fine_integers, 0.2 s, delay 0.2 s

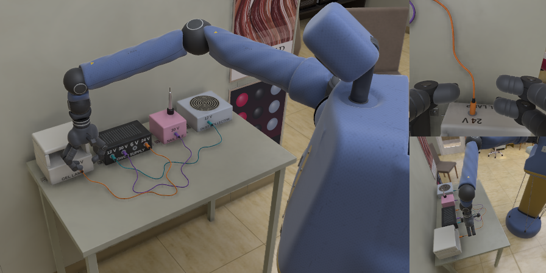R 951 -230 122, 2 1 -100, 58 81 1, 41, tips 0 -33 159, 15 31 160, -15 31 160. Base. Camera 81 1024 1257, 26 -79 -56, -95 -32 2
95115,-23019,12243,9514,29790,173,4112,0,-3288,15865,1517,3084,16013,-1517,3066,16006,0,0,0

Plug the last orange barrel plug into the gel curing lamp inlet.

92023,-20830,14540,9833,29812,142,4086,0,-3278,15869,1517,3097,16004,-1517,3079,15997,0,-5,-1
